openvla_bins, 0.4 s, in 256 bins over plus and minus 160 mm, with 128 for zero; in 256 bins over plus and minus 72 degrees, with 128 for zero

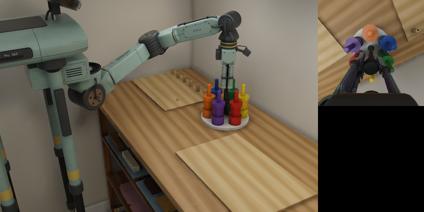R 272 -95 1442, 4 89 46, 11 -46 88, 31. Base. Camera 747, -3 -89 -45

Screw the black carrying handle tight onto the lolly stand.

128 128 128 128 130 129 32 128 128 128
